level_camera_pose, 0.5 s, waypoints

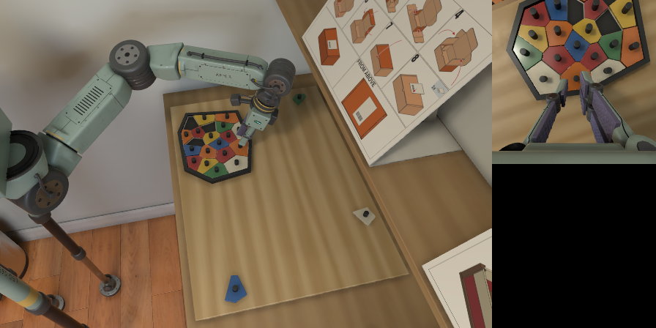R -6 783 695, -35 94 7, 17 -1 99, 19. Base. Camera 859, 0 80 61, 100 0 0
R498696424465594507517499599019 B500500500

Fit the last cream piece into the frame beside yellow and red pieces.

R530696396509598518488483598026
